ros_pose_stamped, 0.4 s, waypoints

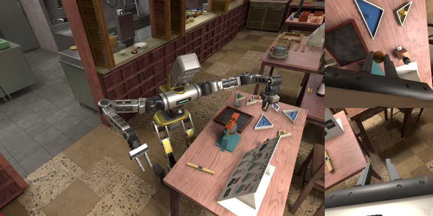R 393 -402 114, 76 13 -64, 17 -99 0, 38. L 407 444 217, 0 1 -100, 98 -17 0, 27. Base. Camera 1043 -550 1009, -74 31 -60, 42 90 -6
right_pose: {position: {x: 0.3930, y: -0.4021, z: 0.1144}, orientation: {x: -0.903, y: -0.079, z: -0.422, w: 0.035}}
right_gripper: {position: 0.0379}
left_pose: {position: {x: 0.4069, y: 0.4440, z: 0.2169}, orientation: {x: -0.766, y: -0.642, z: -0.002, w: 0.002}}
left_gripper: {position: 0.0272}
base: {forward: 0.0000, left: 0.0000, turn_left: 0.000}

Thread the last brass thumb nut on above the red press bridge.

right_pose: {position: {x: 0.3929, y: -0.4021, z: 0.1139}, orientation: {x: -0.903, y: -0.079, z: -0.422, w: 0.035}}
left_pose: {position: {x: 0.3845, y: 0.3479, z: 0.2374}, orientation: {x: -0.734, y: -0.679, z: 0.000, w: 0.000}}
left_gripper: {position: 0.0011}
